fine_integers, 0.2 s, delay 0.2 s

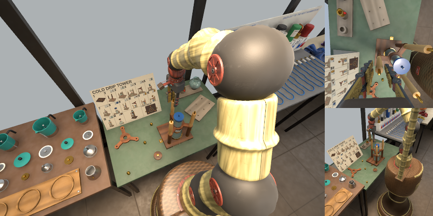R 493 -95 292, 0 0 -100, -99 -15 0, 33. Base. Head -23 55. Camera 44 162 961, 53 -22 -82, -39 -92 0
49313,-9473,29201,-23784,20490,-30,3283,0,0,0,-3981,9572

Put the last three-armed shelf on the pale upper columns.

49726,-5379,33449,-24857,19169,44,3284,-8,-1,0,-3991,9574
